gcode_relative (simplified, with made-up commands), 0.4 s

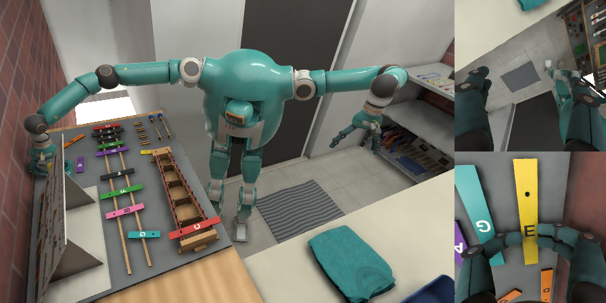R 417 -734 834, 7 -10 -99, 49 -86 12, 19, tips 0 -19 129, 12 17 131, -12 17 130. L 339 402 1080, 0 0 -100, 0 -100 0, 126, tips 0 75 145, 12 -74 147, -12 -74 147. Base. Camera 1109 -25 1646, -76 -2 -65, -9 99 8

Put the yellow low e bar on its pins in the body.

T1 G91 G1 X-0.7 Y0.6 Z7.7 A0.0 B0.0 C0.0 S4.1
T1 M100 (thumb) 0.0 1.6 -0.3
T1 M100 (index) 0.0 -1.8 -0.1
T1 M100 (middle) 0.0 -1.7 -0.5
